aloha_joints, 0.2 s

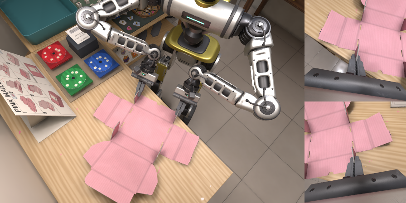R joints 86 33 -121 137 26 -86 117, 367 -111 53, 63 0 -78, 0 -100 0, 2. L joints 71 35 -106 135 22 -94 106, 365 99 52, 63 1 -78, 1 -100 0, 2. Torso joints 414. Base. Camera 769 105 920, -41 -14 -90, -46 89 7
[1.237, 0.609, -1.851, 2.362, 0.388, -1.643, 1.849, 0.02, 1.508, 0.577, -2.117, 2.385, 0.451, -1.502, 2.040, 0.02, 0.414, 0.000, 0.000, 0.000]

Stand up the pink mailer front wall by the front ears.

[1.249, 0.617, -1.821, 2.349, 0.460, -1.618, 1.823, 0.01, 1.523, 0.591, -2.100, 2.372, 0.510, -1.464, 2.008, 0.03, 0.414, 0.000, 0.000, 0.000]
